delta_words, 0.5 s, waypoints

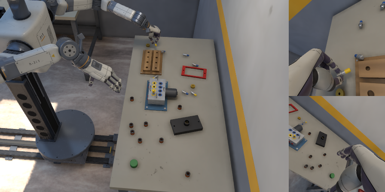R -159 772 693, 0 100 0, 100 0 -8, 96, tips 15 -12 123, 21 106 124, 4 106 125, -13 107 122, -28 104 102. L 68 1085 1361, 0 100 0, -92 0 -40, 0, tips 15 -37 124, 16 -58 125, 6 -44 68, -10 -41 60, -21 -40 55. Base. Camera 1144, 0 77 63, 100 0 0

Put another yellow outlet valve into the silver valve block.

R right 0 L left 34 up 10 near 114 cw 19t501495499i501504499m500500500r499499499l499499499
